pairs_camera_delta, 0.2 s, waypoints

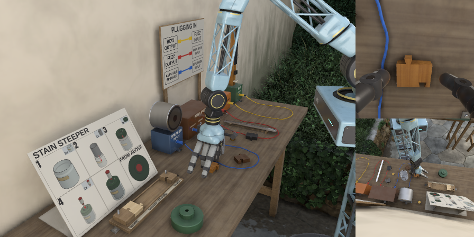R 139 179 1209, 1 93 37, -53 32 -79, 75, tips 0 -50 176, 30 124 157, 0 48 178, -30 125 157. Camera 690, -3 -92 -40

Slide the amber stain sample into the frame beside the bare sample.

position x=+1 y=+5 z=+3 rotation rx=+0.1 ry=+0.0 rz=+0.1 grip=+1 index index_x=+0 index_y=+0 index_z=+0 middle middle_x=+0 middle_y=+0 middle_z=+0 ring ring_x=+0 ring_y=+0 ring_z=+0
